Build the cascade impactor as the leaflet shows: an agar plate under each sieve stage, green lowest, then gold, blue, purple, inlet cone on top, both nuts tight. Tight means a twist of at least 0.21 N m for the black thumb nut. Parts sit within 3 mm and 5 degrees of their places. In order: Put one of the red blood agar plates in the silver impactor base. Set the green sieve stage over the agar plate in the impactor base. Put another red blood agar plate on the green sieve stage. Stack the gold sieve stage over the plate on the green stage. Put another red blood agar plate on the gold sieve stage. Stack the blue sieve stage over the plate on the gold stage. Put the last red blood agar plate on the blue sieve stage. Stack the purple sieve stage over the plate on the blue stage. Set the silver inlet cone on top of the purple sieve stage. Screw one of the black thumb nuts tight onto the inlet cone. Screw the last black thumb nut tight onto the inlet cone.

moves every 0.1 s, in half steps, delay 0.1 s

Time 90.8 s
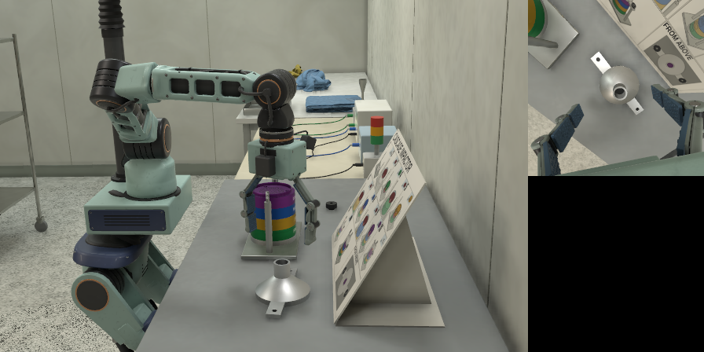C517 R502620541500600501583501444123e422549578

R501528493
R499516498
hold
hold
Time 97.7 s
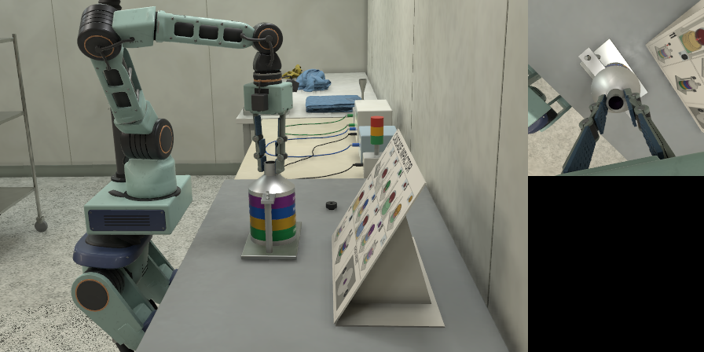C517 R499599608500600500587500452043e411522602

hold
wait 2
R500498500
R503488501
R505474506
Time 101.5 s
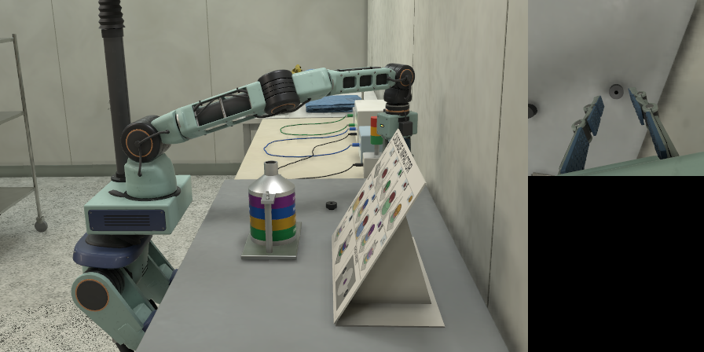C517 R586633680500600500592500538050e506564645

R501534502
R500534500e501516488
R500528500e501516488
R500520500499500498500
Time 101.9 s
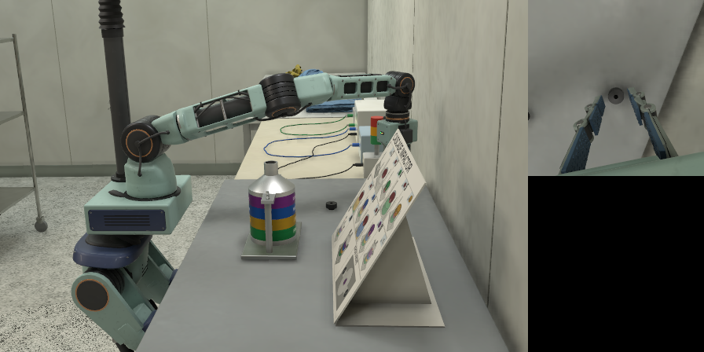C517 R586640680500600500592500538046e507568643

R501510502
hold
hold
hold
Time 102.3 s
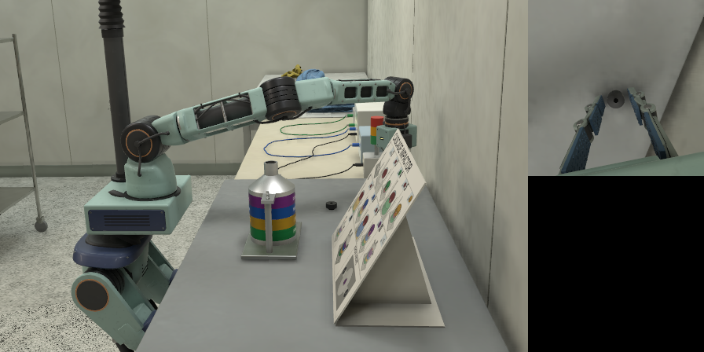C517 R587642681500600500592500538046e507568643

R500500500500500500479
hold
hold
hold
hold
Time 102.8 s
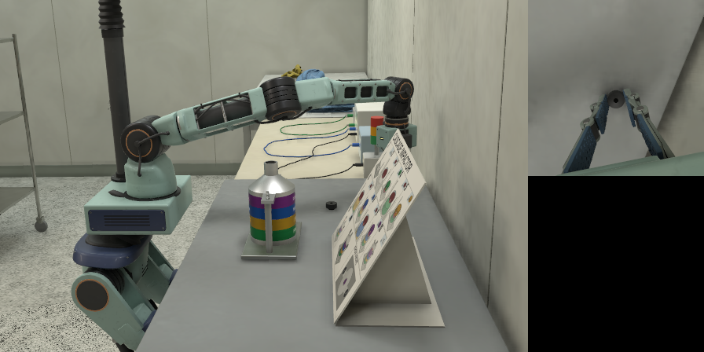C517 R587642681500600500592500538030e507568643

hold
R499500498500500500494
hold
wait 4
R500484500
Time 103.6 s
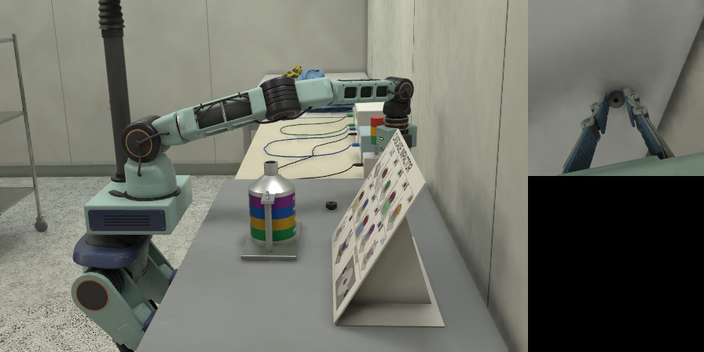C517 R586642680500600500592500538029e507568643

R495466498
R482446491500498500500
R470434482501494502500
R454422472501492502500
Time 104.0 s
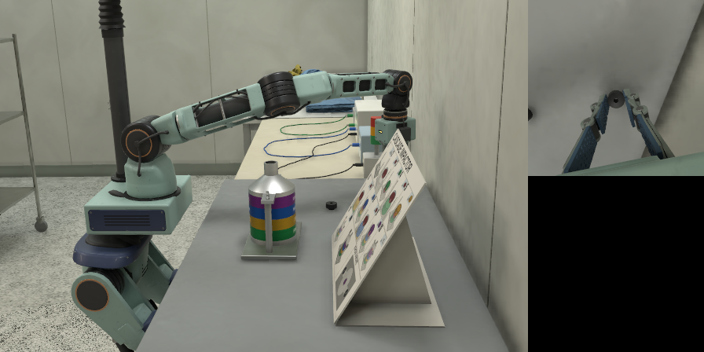C517 R584634679501600500592500539029e504560639

R442420467501490502500e458442441
R434420460500488500500e451442435
R429426458501488502500
R425432455499488503500
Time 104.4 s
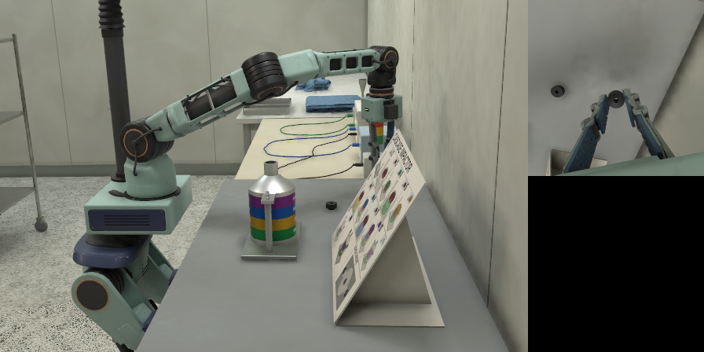C517 R572616671502600500589499547029e492547626

R425436455499486503500
R423440454499486503500
R418442450500486504500e429460449
R416448451500486504500e427466450
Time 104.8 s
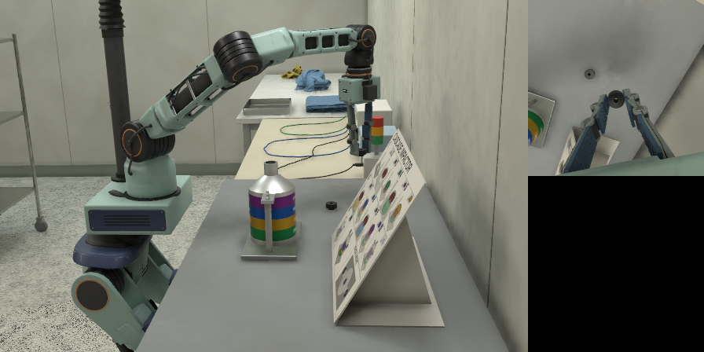C517 R555602661502600500583499555029e476536614

R415452449499484503500e423468454
R414456450499484503500
R412458446499486503500
R412464446500488504500
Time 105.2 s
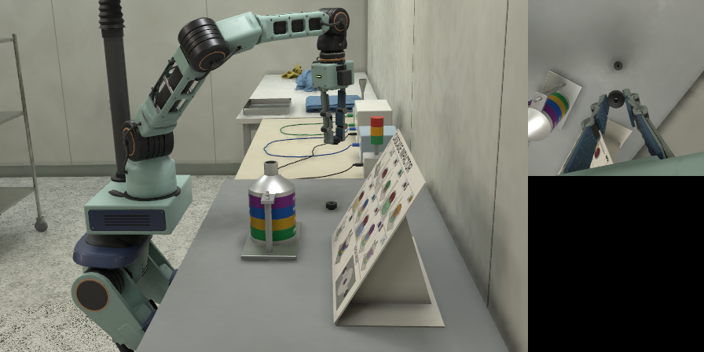C517 R536592650501600500577499564029e457529605

R411474445500488504500e415496456
R408488444501486502500e412508451
R408504444501488502500e412518451
R418522450500490504500
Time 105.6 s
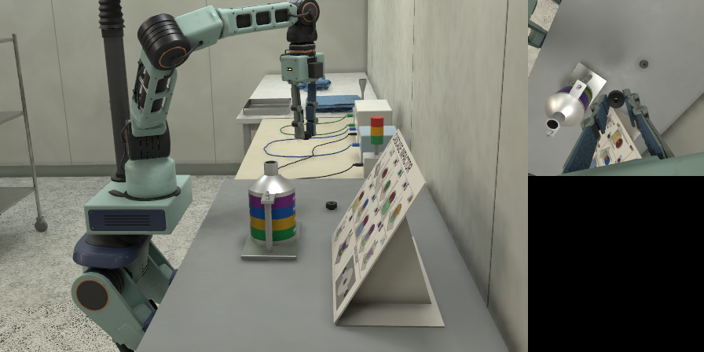C517 R516588639502600500570499571029e437529595

R436534459500492504500
R453542470499494503500
R467542479
R483534489
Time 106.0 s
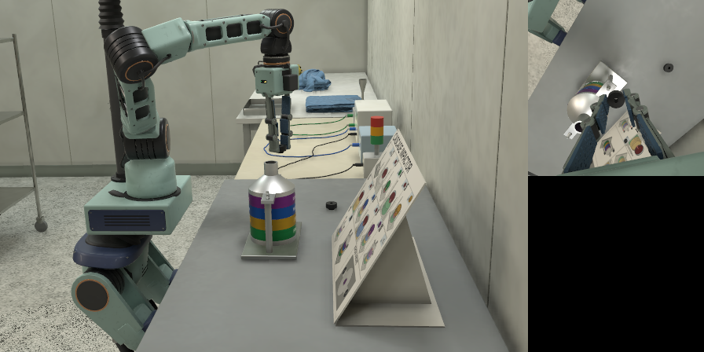C517 R504594631500600500567500575029e428534589

R493524495
R497514499
hold
hold
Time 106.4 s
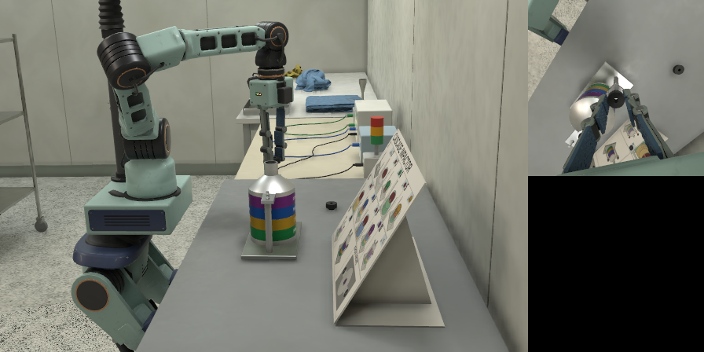C517 R502600630500600500566500575029e425536587

hold
R500502500
R499506498
R499510498
R500510500
R500508500
